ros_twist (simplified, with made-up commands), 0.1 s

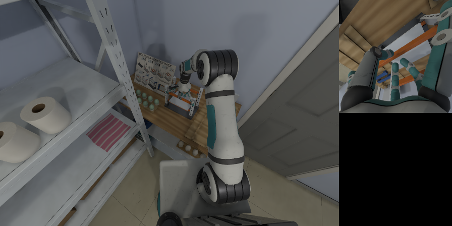R 668 47 216, -1 2 -100, 80 -59 -2, 24, tips 0 -20 147, 111 -36 131, 12 16 146, -12 16 147, -110 -36 131. Base. Camera 16 183 952, 57 -4 -82, -6 -100 0

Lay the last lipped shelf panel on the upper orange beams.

twist: {linear: {x: -0.033, y: 0.027, z: 0.071}, angular: {x: 0.00, y: 0.00, z: 0.00}}
gripper: {position: 0.024}
thumb: {thumb_x: 0.000, thumb_y: 0.000, thumb_z: 0.000}
index: {index_x: 0.000, index_y: 0.000, index_z: 0.000}
middle: {middle_x: 0.000, middle_y: 0.000, middle_z: 0.000}
ring: {ring_x: 0.000, ring_y: 0.000, ring_z: 0.000}
little: {little_x: 0.000, little_y: 0.000, little_z: 0.000}
cmd_vel: {linear: {x: 0.000, y: 0.000}, angular: {z: 0.00}}
